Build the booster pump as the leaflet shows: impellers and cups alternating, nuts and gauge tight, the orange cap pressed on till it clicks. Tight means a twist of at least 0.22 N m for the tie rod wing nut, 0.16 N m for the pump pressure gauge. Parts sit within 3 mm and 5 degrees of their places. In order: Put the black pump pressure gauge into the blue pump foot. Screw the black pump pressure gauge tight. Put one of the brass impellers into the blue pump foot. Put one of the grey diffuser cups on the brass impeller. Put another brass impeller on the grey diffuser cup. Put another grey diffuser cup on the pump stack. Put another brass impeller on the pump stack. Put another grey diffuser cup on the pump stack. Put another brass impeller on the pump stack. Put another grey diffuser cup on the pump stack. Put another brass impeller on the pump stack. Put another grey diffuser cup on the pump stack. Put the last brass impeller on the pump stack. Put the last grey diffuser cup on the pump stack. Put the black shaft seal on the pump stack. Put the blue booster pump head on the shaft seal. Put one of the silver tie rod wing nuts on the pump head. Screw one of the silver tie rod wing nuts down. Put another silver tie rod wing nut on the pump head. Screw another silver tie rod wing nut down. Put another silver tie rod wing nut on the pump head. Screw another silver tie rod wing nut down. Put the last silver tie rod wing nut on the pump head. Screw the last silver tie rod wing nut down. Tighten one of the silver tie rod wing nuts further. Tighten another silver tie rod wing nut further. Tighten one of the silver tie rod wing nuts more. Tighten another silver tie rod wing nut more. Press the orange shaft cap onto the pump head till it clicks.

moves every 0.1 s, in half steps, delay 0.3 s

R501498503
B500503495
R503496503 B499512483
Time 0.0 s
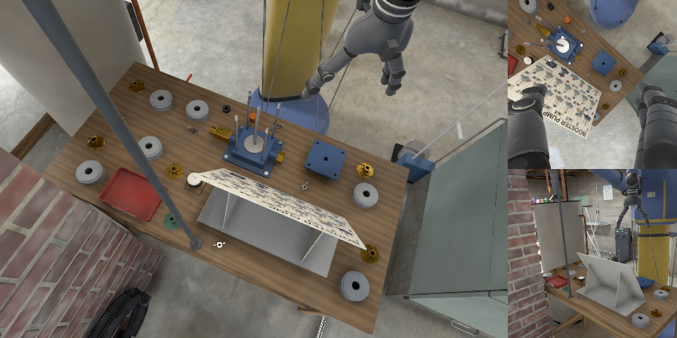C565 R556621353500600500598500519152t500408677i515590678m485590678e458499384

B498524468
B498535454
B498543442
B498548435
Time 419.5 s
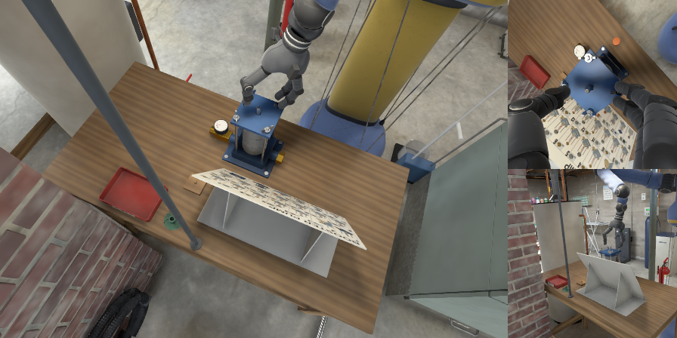C565 R516659371474596492591527532076t500450676i515549678m485549678e475518444

R498516516500542500500
R497514520500552500500i500504501e504514484
R498512523499558502500i500505501e508510479
R501510526500562504500i500506501m500502501e509510476
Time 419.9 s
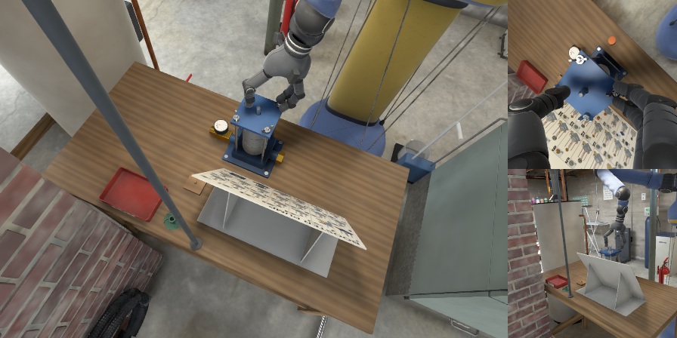C565 R517661373475597495595526519074t500450676i515545677m485547677e475520443

R503510527502562505500e510514474
R505510526502562505500i500507501m500501502e512504473
R508510524504560506500m500500502e513500471
R509510522504554506500i500508501e509506476
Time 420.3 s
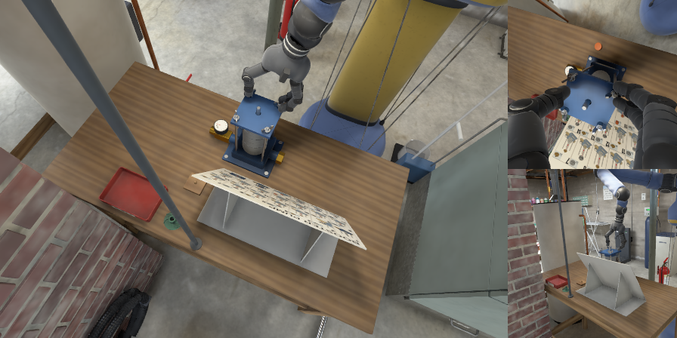C565 R517662377477597505594524477075t500450676i515545678m485549677e476521441

R509510521505546504500m500498502e508512479
R506510517507534505500i500508501
R503510514507520505500i500508501m500497502
Rm500496502
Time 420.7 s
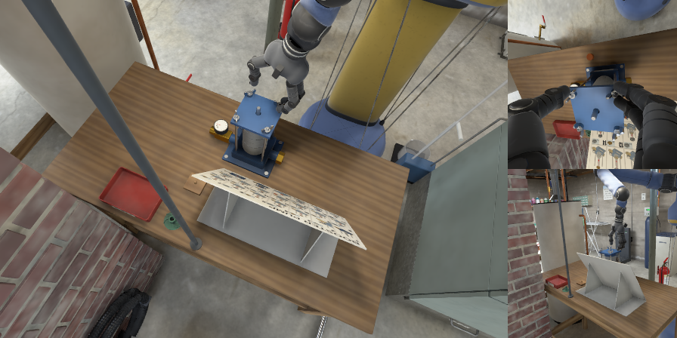C565 R518661381481597514577524441076t500450676i515546678m485551677e476520439

Ri500508500m500495502
R501512509507502505500m500494502
Ri500508500
Rm500493502
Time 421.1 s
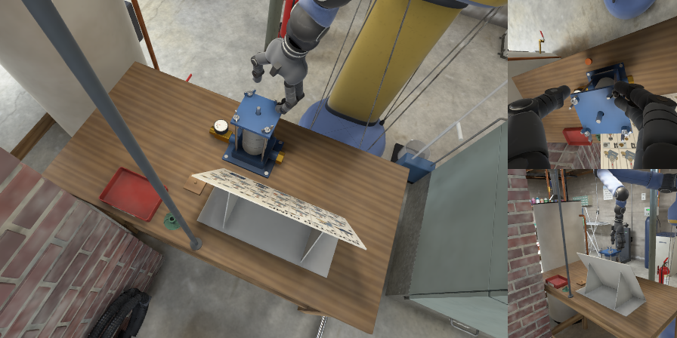C565 R519661382483597516569524432077t500450676i515548678m485552678e476521440

R500512511507504505500m500493502
R501510515507518503500m500492502
R502510518509532504500
R506510519509538504500i500505500m500491501
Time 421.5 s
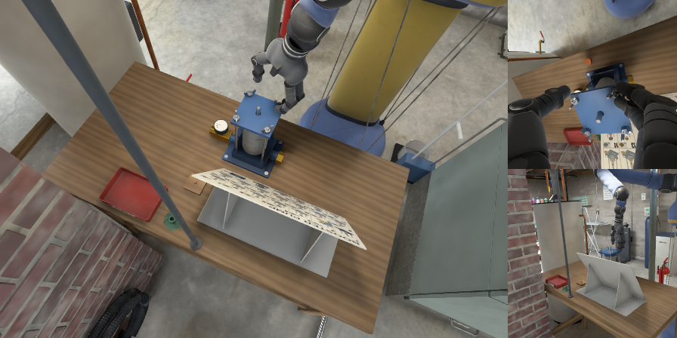C565 R519661382483597516569524431078t500450676i515549678m485551678e476521439

R508512518507538503500i500503500m500490501
R509512516507538503500i500502500m500489501e503514486
R511510517507538503500i500501500m500488501
R511510515510538502500i500501500m500487501
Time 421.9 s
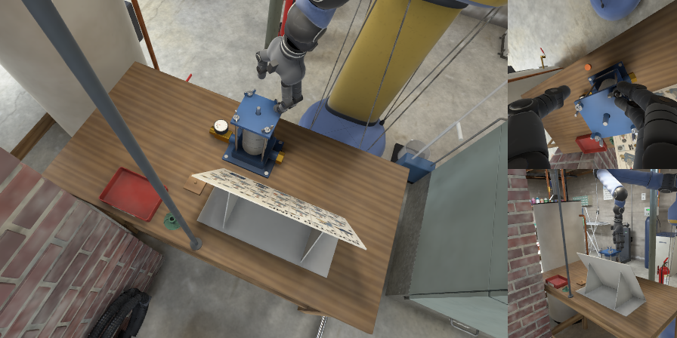C565 R520661384487597520552524418080t500450676i515552678m485553678e475523441

R511510515510538502500i500499500m500486500
R511512515508538501500m500486500
R513512516508538501500i500498500m500485500
R514510514509538499500e497518497
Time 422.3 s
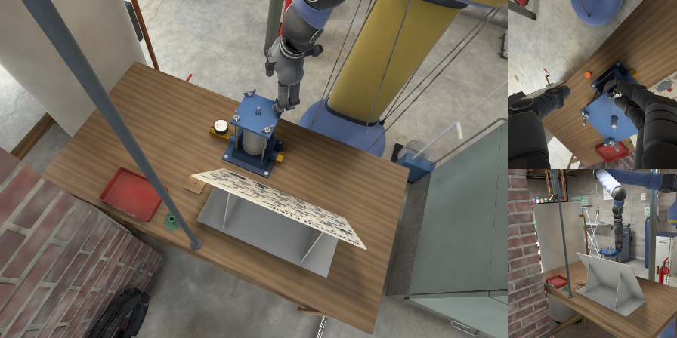C565 R523661385494597523528524407079t500450676i515552678m485552678e474524442

R512510513509536499500i500498500m500485500e496516499
R510510514509528499500i500498500m500484500e500514494
R508510514509520499500i500497500e501512492
R506510513509516499500m500483500e498516495
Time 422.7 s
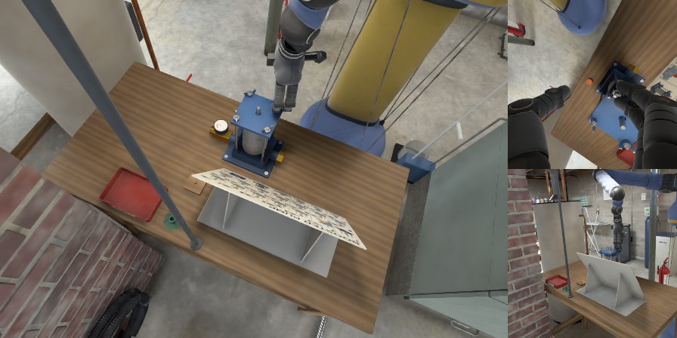C565 R526661385500597524503524403078t500450676i515551678m485551678e472527444

R506510513509514499500
R506510513507514498500i500496500
R506510513507514498500m500483499
R505510515i500496500m500482499
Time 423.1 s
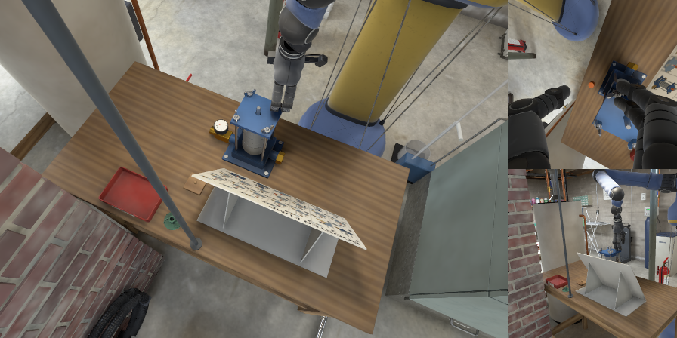C565 R527661385503597524490524403078t500450676i515551678m485551678e472528446

hold
R503508514510504497500i500496500
Ri500495500m500482499
hold
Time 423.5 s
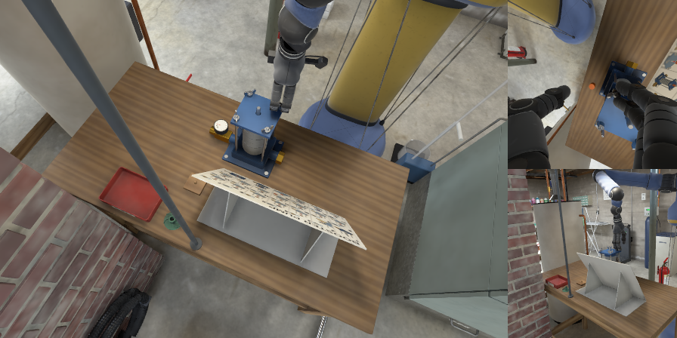C565 R528661385504597523485524404077t500450676i515550678m485550678e471529447

R503508516507502498500
R502508518507496498500m500482499
R498508516506486500500i500494500
R494506517506470500500
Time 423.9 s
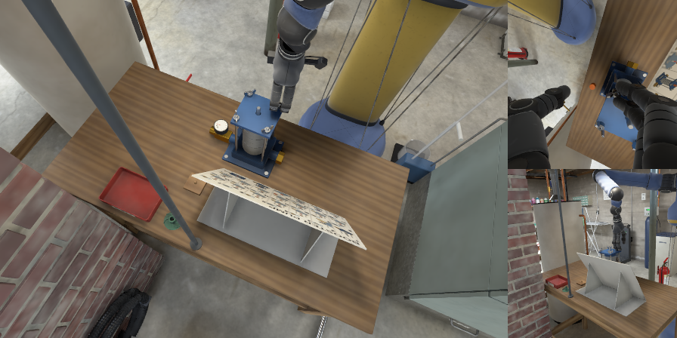C565 R528661385505597524484524404077t500450676i515550678m485550678e471529446

R491506518506458500500m500482499e515490471
R487504517507446503500i500492500
R484502513507440503500
R487494512508448501500i500490500
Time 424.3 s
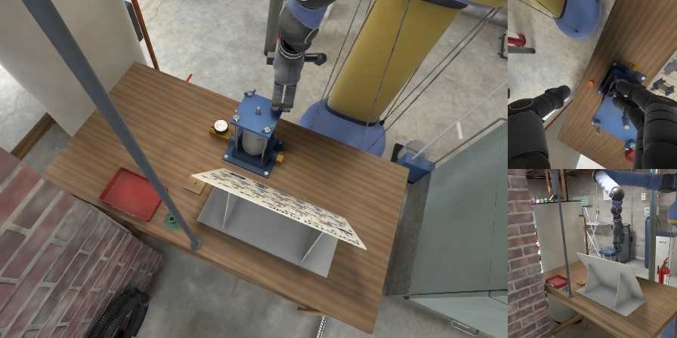C565 R526661385500597524501524403077t500450676i515551678m485549678e472528446

R489486511508460501500
R490476509506468502500i500488500m500493499e510478491
R490468503502472501500i500498500m500505500e509474499
R482470497502464501500i500504500m500513501
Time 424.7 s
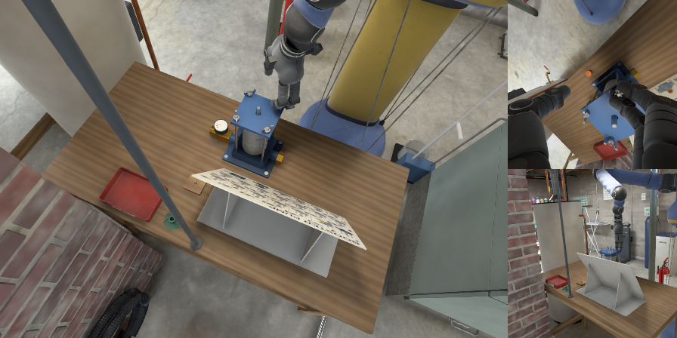C565 R522660385490597523537525411073t500450676i515550678m485541678e474524442

R467478496502450501500i500506500m500512500
R457490495500434500500m500508500e493488525
R451496494499420502500e490488533
R452496492499416502500e484494541
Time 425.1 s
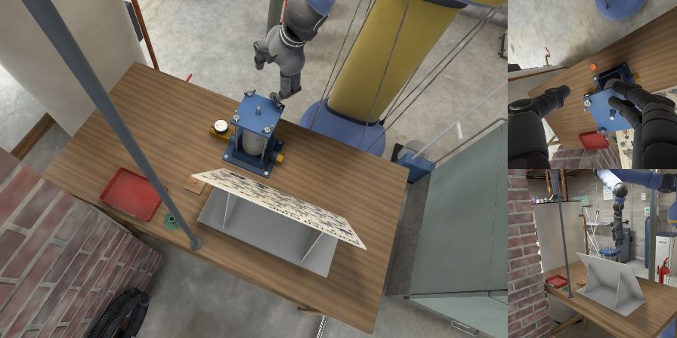C565 R517655386484596521560526424071t500450676i515545678m485543678e475519443

R456496492499416502500e481500551
R464496488497418501500e477506560
R468496488499418502500
R472498489499422502500e465542576
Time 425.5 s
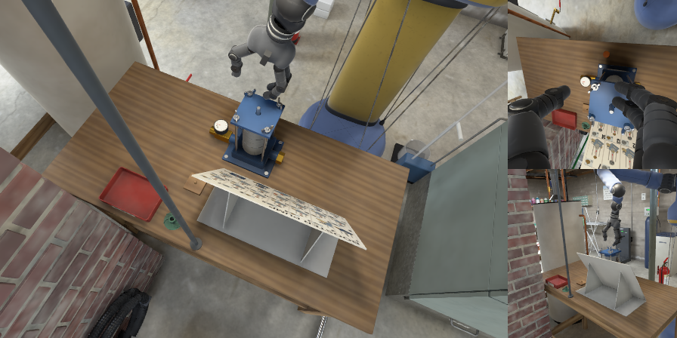C565 R506654384475597508592526471075t500450676i515548678m485548678e473516450

R478502492497428501500e461564586
R483510494497442501500e465572575
R489516496497460501500e479552550
R496522499e490532522
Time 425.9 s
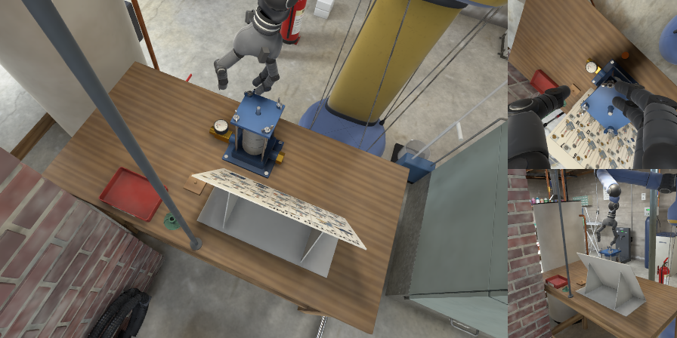C565 R499654380475597493592526529075t500450676i515548678m485548678e468519463

R502524501499500502500
R502520505500516500500
R498522512500530500500
R494520517499544502500m500504502
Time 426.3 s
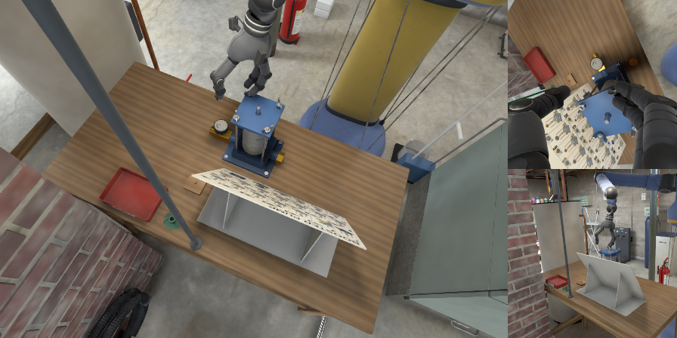C565 R496659379477596486582527550075t500450676i515548678m485547677e463529473

R490518520499554504500m500506503e507504471
R490518520500554506500m500508504
R493518519502548507500
R494518515502536507500m500508505e508500467
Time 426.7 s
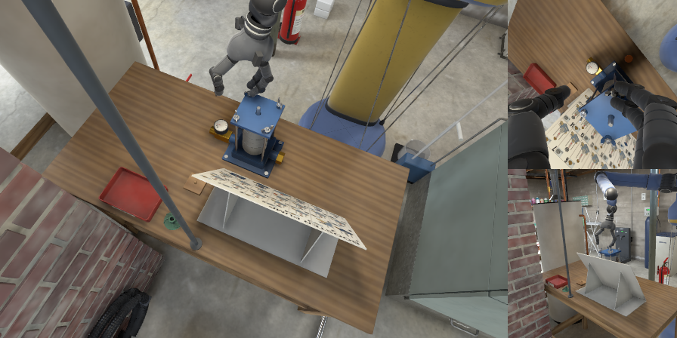C565 R496660382477597492593524529074t500450676i515548678m485544675e463530471

R495518513501524509500e510490467
R495518509503514510500m500508505e507494471
R495520507503506510500m500507505e507502471
Rm500507505
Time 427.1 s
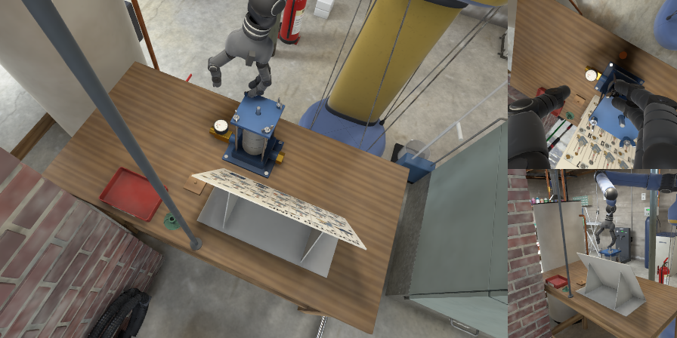C565 R495659385477597499597523500075t500450676i515548678m485547676e464529468

Rm500508505
R496522505503504510500
R494528504505516510500
R490534505506532513500
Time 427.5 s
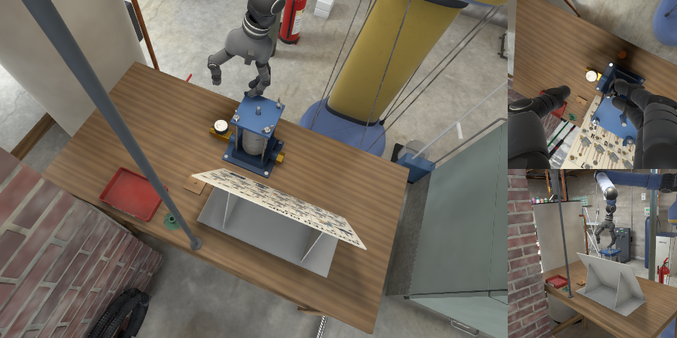C565 R495659385477597499597523497075t500450676i515548678m485547678e465527467

R489536507508540514500m500509503
R491536507505542515500m500509504
R491536507505534515500
R492534505505524515500
